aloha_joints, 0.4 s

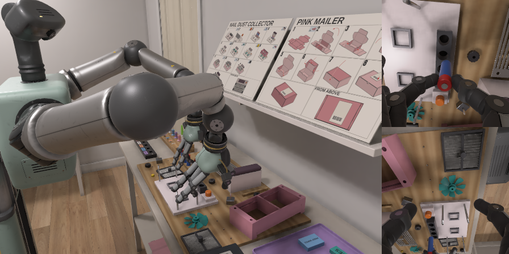R joints 129 60 -125 119 -68 23 -31, 465 -265 174, 1 25 -97, -100 1 -1, 76, tips 0 -48 145, 23 103 129, 0 46 146, -23 100 131. L joints 113 7 -115 89 -68 23 -9, 540 7 131, 0 1 -100, 100 -1 0, 12, tips 0 15 145, 23 -82 144, 0 -15 146, -23 -84 143. Torso joints 663. Base. Camera 145 -936 614, 35 88 -32, 92 -39 -4
[1.973, 0.117, -2.014, 1.546, -1.193, 0.402, -0.165, 0.10, 0.000, 0.015, 0.145, 0.023, -0.082, 0.144, 0.000, -0.015, 0.146, -0.023, -0.084, 0.143, 2.249, 1.047, -2.175, 2.071, -1.189, 0.409, -0.536, 0.60, 0.000, -0.048, 0.145, 0.023, 0.103, 0.129, 0.000, 0.046, 0.146, -0.023, 0.100, 0.131, 0.663, 0.000, 0.000, 0.000]

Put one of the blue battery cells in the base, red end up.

[1.941, 0.001, -1.993, 1.475, -1.188, 0.401, -0.109, 0.00, 0.000, 0.004, 0.140, 0.023, -0.082, 0.144, 0.000, 0.003, 0.138, -0.023, -0.089, 0.140, 2.249, 1.044, -2.174, 2.071, -1.188, 0.410, -0.533, 0.60, 0.000, -0.048, 0.145, 0.023, 0.103, 0.128, 0.000, 0.046, 0.146, -0.023, 0.103, 0.129, 0.663, 0.000, 0.000, 0.000]
